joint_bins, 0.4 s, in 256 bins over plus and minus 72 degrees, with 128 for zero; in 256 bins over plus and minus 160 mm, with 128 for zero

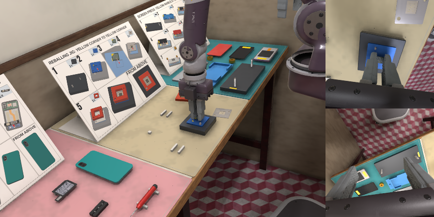R joints -7 -13 27 121 0 45 7, 312 -158 272, 0 0 -100, 0 100 0, 94. L joints 17 31 37 103 -1 10 90, 364 281 43, -1 0 -100, -96 -26 1, 15. Torso joints 742. Base. Camera -209 881 570, 67 -54 -51, -67 -73 -11

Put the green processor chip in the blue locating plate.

128 128 128 128 128 128 128 255 128 129 128 127 128 127 128 35 128 128 128 128
